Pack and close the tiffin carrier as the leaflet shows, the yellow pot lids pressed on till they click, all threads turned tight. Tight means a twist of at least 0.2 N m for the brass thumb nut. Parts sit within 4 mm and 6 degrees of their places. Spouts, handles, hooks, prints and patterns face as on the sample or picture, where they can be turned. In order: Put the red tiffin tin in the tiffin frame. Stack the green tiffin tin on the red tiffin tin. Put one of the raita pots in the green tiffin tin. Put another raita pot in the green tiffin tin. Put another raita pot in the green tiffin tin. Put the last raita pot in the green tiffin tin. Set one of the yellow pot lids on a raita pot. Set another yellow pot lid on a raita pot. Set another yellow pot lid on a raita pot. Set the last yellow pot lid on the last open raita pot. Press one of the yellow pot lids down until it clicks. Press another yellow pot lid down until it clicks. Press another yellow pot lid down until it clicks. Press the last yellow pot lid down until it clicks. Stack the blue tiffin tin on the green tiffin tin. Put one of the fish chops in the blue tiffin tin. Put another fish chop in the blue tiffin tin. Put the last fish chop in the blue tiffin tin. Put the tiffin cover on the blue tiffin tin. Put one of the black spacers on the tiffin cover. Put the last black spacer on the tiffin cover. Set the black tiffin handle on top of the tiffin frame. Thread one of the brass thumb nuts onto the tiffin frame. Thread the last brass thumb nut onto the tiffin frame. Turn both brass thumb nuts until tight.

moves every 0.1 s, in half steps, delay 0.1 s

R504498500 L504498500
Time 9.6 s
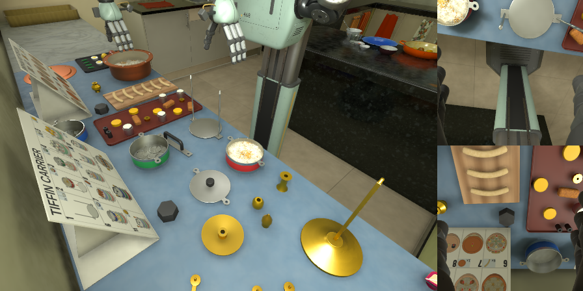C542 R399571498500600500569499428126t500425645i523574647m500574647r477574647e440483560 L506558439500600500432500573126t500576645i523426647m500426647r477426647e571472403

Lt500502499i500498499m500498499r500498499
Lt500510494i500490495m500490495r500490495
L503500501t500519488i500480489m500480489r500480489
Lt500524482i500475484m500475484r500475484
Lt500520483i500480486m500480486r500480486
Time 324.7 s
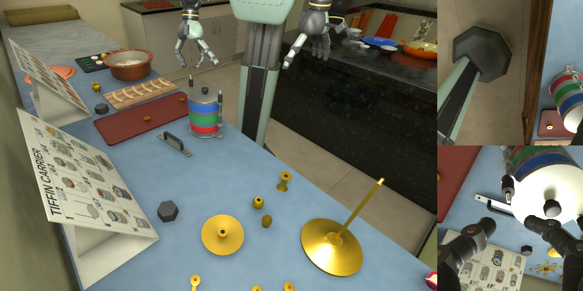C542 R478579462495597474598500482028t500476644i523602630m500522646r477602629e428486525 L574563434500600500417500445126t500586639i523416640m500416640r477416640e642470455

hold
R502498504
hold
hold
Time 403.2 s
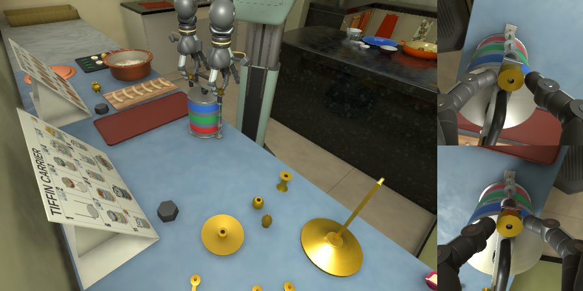C542 R478588462500600500546500589028t500476645i523587641m500521647r477588641e436485514 L505588432499600500452500412029t500525645i523412641m500478646r477417644e574488446

R501498502498404501500i500509493r500507495e512482498 L502500504500400500500i500490493r500485490e499520494
R502498504500440500500i500508494r500511491 L501500502500438500500i500490493
R504496503500478500500i500514489m500501500r500510492 L504498503500478500500i500491493r500490493
Lr500490492
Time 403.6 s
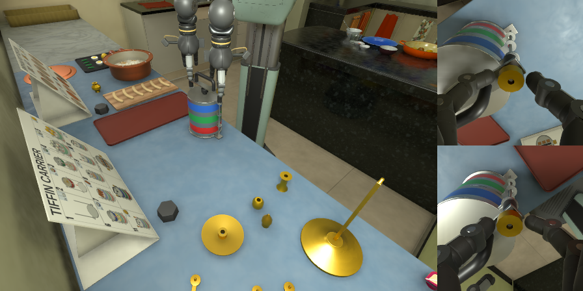C542 R477588462500600500491500600030t500475645i523590640m500523647r477596635e438481514 L505588432500600500509500400031t500526645i523402634m500477646r477406637e575493445

R503498501r500505496 Li500496496
Rt500502500i500507493m500498500r500502498 Lt500498500m500501500r500494495
R503498501500504500500t500505500m500495500 L503498501500504500500t500495500i500498498m500504500r500497497
R503500501500508500500 L503498501500508500500
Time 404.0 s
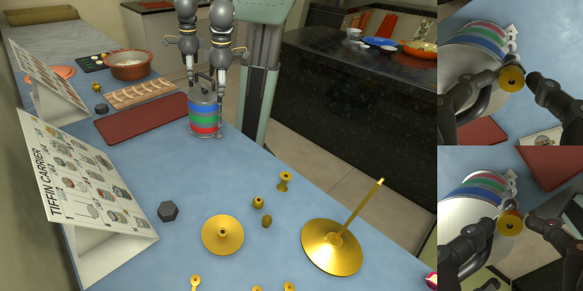C542 R478588462500600500491500600029t500476645i523598633m500523647r477602630e438481514 L505588432500600500508500400030t500525645i523401632m500477646r477398630e575493445

R501500502500518500500t500505500m500495500 L503498501500518500500t500495500m500504500
R501498502500534500500t500503499i500504497m500495498r500502498 L501500502500534500500t500499500m500501500
R502498504500562500500t500506498i500501499m500490496r500499500 L501500502500566500500t500496498i500499499m500506498r500499499
R504500503500588500500t500509496i500497502m500485494r500496503e495516496 L502498504500594500500t500493497i500502502m500511496r500502501e490474512
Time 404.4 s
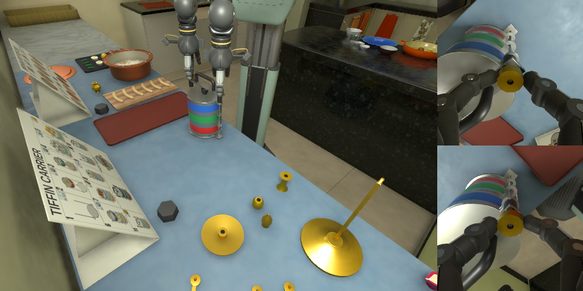C542 R477588462500600500512500599023t500479645i523599632m500520647r477599632e437482514 L505588431500600500487500401024t500522645i523400631m500480646r477400632e574492445

R503498501500600500500i500493505m500487495r500494505 L504496503501604502500t500491497i500505504m500514495r500505504
R503498501500602500500t500510497i500494505m500486496r500495504 L503496501501608502500i500507505r500506505
R504498503500604500500t500509497i500493505m500486495r500497502e495518496 L503496501501610502500t500491497i500507505r500505503
R504498503500604500500i500493504r500497502 L503496501498608501500t500491497i500507505r500503502
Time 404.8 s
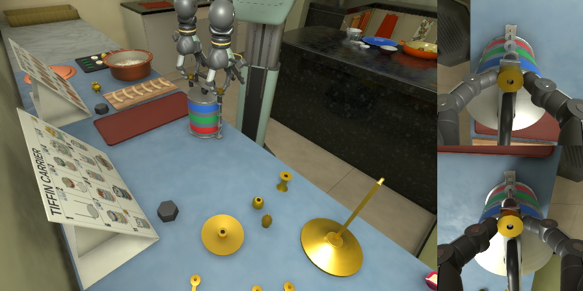C542 R477588461500600500577500564021t500480644i523594636m500519646r477592638e435486514 L505589432500600501420500440022t500521644i523406636m500481646r477408638e573486447

R502498504500602500500i500494504 L503496501498608501500i500507504
R503498501500596500500i500493504r500497502 L503496501501602502500i500507504r500505503e489486513
R503498501501560502500i500493504 L504496503501564502500
Li500506503
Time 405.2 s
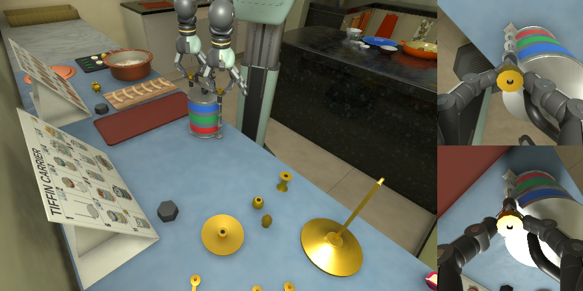C542 R477588461500600500600500498021t500479645i523586641m500518646r477589640e434490515 L505589432500600501401500511022t500521644i523414641m500481646r477412640e571480451

R504498503500502500500 L503496501500504500500i500506503m500514495r500504502
Ri500497502 L503496501500500500500
R502498504500498500500t500507498i500498501m500490497 L503496501500496500500t500493498m500510497
R504498503500484500500t500502499i500499500m500496499 L504496503500482500500t500498499i500499499m500504499r500499500
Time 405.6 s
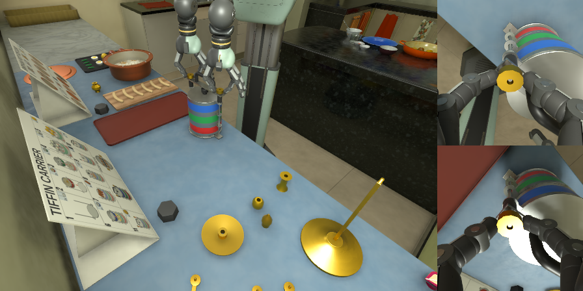C542 R477588461500600500600500495021t500479645i523581644m500518646r477587641e434490514 L505589432500600501401500516022t500521644i523420644m500481646r477416643e571480451

R504498503500462500500t500499500i500501499m500501500e507490496 L504496503500462500500t500501500i500497499m500499500r500498499
R504498503500434500500i500502499 L504498503500432500500
R503496501498410501500t500499500m500501500 L502498504498406501500t500501500i500498499m500499500
R503498501498400501500t500499500m500501500e508482498 L502500504500394500500t500501500m500499500
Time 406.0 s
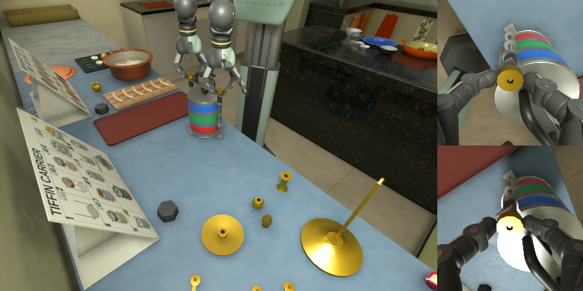C542 R477588462500600500595500531025t500478645i523582644m500520646r477587641e434488514 L505588432499600501403500477025t500522645i523417643m500479646r477415642e572482449

R503498501500398500500t500498500m500502500 L503500501500390500500t500502500m500499500
R503498501500398500500 L503500501499392498500
R503498501500396500500 L503498501499390498500
R501498502500396500500i500508496m500501500r500506496e513480495 L504498503500390500500i500493496m500499500r500494496
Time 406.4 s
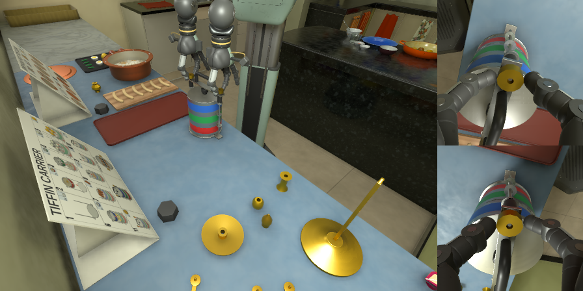C542 R478588462500600500546500589028t500476645i523582643m500522646r477587641e436485514 L505588432500600500451500413027t500524645i523417643m500478646r477414642e574489446

R501498502500406500500i500513492m500501500r500508494 L504498503500400500500t500501500i500488492r500489492e496514497
R504498503498442501500i500515489m500501500 L504500503500438500500i500487491m500498500r500488492
R504498503498478501500i500511492m500501500r500504497 Li500488492r500489492
Ri500508493r500510492 L502498504500496500500r500492494
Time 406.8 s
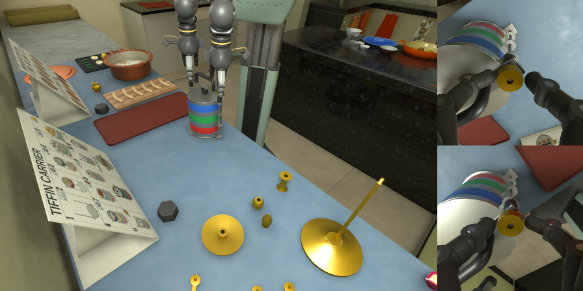C542 R478588461500600499492501600029t500475645i523593637m500523647r477592638e438481514 L505588431499600500508500400030t500524645i523406636m500477646r477404634e575493445

Rt500499500i500507494r500511491 Li500494495
Ri500507494r500508493 Li500497497
R504498503500502500500t500502500m500498500r500504496 L503498501500502500500t500499500i500498498m500501500r500498498
R502498504500504500500t500505500m500495500 L504498503500504500500t500496500m500505500r500499499
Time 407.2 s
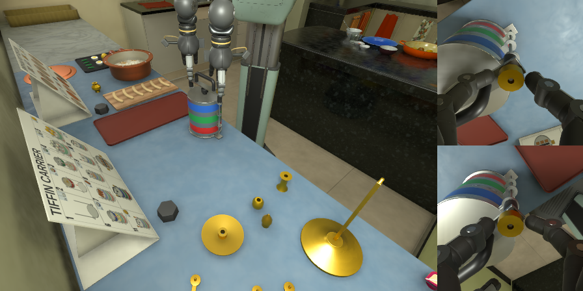C542 R477588461500600499491501600030t500475645i523598633m500523647r477600631e438481514 L505588432500600500509500400030t500525645i523401633m500476646r477398630e575493445

R502498504500508500500 L504500503500508500500
R501498502500518500500t500505500m500495500 L503500501500518500500t500496500e492490506
R501498502500534500500t500503499m500496499 L503498501500534500500t500499500
R502498504500562500500t500506498i500498502m500490497r500501499 L502498504500566500500t500496499i500499499m500507498r500500499
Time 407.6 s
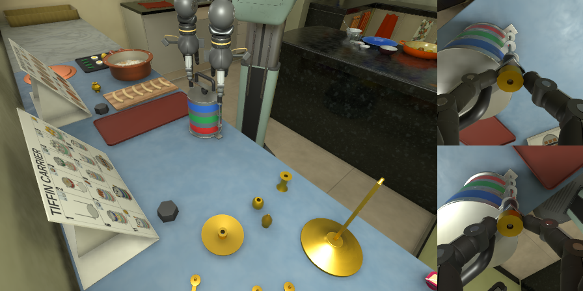C542 R477588462500600499502501600023t500479645i523602630m500520647r477598633e437482515 L505588431500600500498500400024t500522645i523400632m500480647r477399631e574491445

R504498503500588500500t500509496i500494505m500485494r500498502 L502498504501594502500t500493497i500502502m500512495r500503503
R503498501500598500500i500492507m500486495r500495504e497516495 L503498501501606502500t500491497i500505504m500514495r500506505
R503498501500602500500t500511497i500493506m500485495r500494504 L503496501498610501500t500490497i500507505m500514495r500507505
R503498501500602500500t500510497i500494505r500494504 L503496501498608501500i500507505r500507505
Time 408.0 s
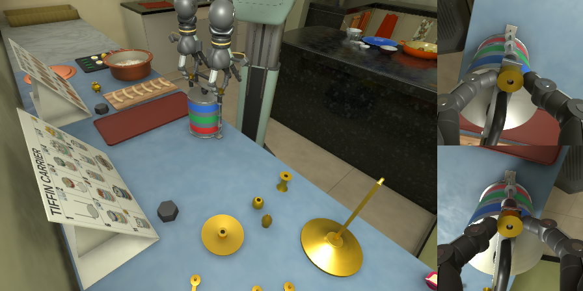C542 R477588462500600500570500572021t500479644i523596635m500518646r477594637e435486515 L505589432500600500426500432022t500521644i523405636m500481646r477404635e573485448

R503498501500602500500i500494504r500495503e495518496 L501496502501608502500i500507505r500506504
R502498504500604500500r500493504 L501496502501610502500i500507504r500507504
R502498504500596500500 L504498503500602500500i500506504r500507504e488488511
R502498504500560500500i500495503r500493504 L504496503500564500500r500507504
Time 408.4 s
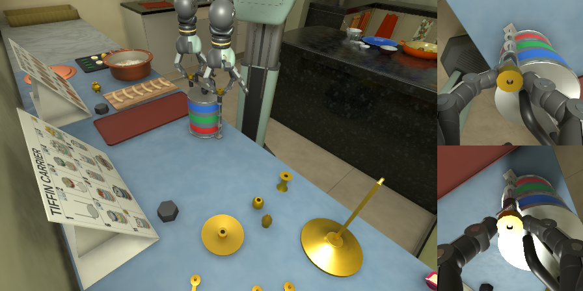C542 R477588462500600500599500512021t500479645i523590639m500518647r477587640e434489515 L505589431500600500400500498022t500520645i523413641m500481646r477412640e571481451

Ri500494503r500494503 L503496501500522500500i500504502r500507504
Li500502501
Ri500495502m500485494r500496502
Ri500495502r500496501 Li500502501r500502501
Ri500495502r500497501
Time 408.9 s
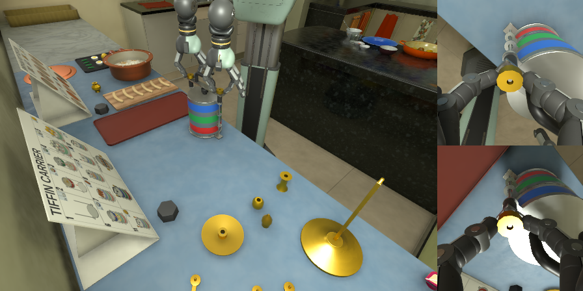C542 R477588462500600500600500496021t500480645i523582643m500518647r477579644e433490515 L505589431500600500401500516022t500520645i523416643m500481646r477419644e570480451

hold
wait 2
R503498501501484502500t500505499m500492498 L502496504500482500500t500496499m500507498
R503498501501462502500t500499500i500501500m500499500 L502496504500460500500t500501500m500501500
R502498504500434500500m500501500e506486499 L503496501500432500500m500499500
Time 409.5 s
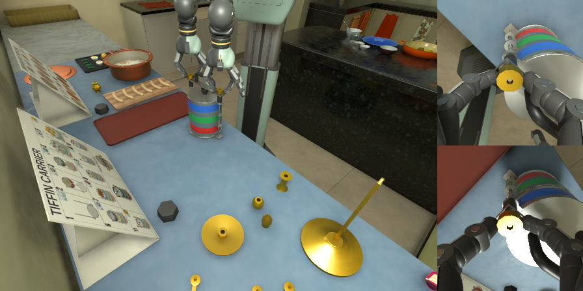C542 R477588462499600500600501504021t500479645i523579644m500519647r477578645e434490514 L505588432500600500400500507022t500521645i523418644m500481646r477420644e571480451

R502498504500410500500 L503496501498406501500t500501500
R503498501500400500500t500499500m500501500 L502498504498392501500t500501500m500499500
R503498501500398500500i500499500 L502500504500390500500t500501500
R504498500499398498500t500497500m500503500e510482497 L503500501500390500500t500503500m500498500
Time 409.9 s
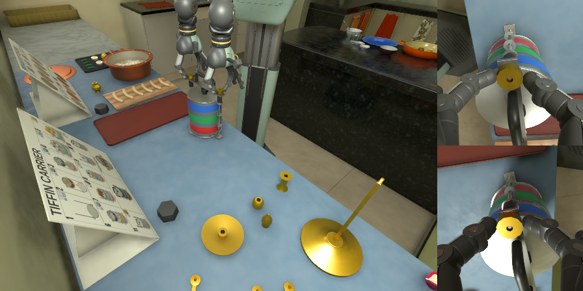C542 R477588462499600500575500566025t500477645i523580644m500520647r477578645e435487514 L505588432499600500420499440025t500522645i523418644m500479647r477420644e573485448

R503498501500398500500 L503500501500392500500t500502500
R503496501498396501500t500497499 L504498503500392500500i500498499r500499499
R504498503500404500500t500499500i500510495r500510495 L504498503499398498500t500501500i500489493r500488493e496518497
R502498504500440500500i500517491r500514492 L502498504499436498500i500487492r500484490
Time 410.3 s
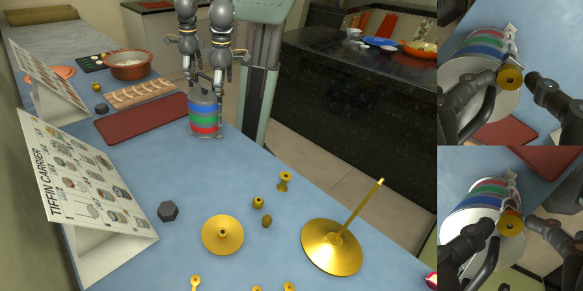C542 R477588462500600500508500600030t500475645i523579644m500523647r477578645e437483514 L505588431499600500490500401029t500524645i523418643m500477647r477420644e575492444

Ri500514492r500514492 L502498504500478500500t500501500i500487492r500482488
Ri500513491r500513491 Li500489491r500488491
Ri500508493r500510493 Li500492494m500499500r500492494
Ri500508493r500508494 Li500496497r500495496
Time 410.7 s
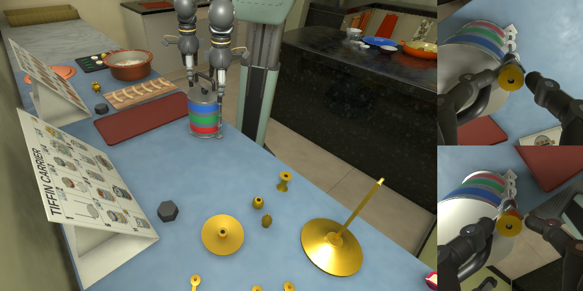C542 R477588462500600500491500600031t500475645i523596635m500523647r477594636e437482515 L505588432500600500509500400030t500525645i523403634m500477647r477401632e575493444

Rr500505496 Li500496497
Rr500504497 Li500497497
Ri500502499r500503497 L501500502
hold
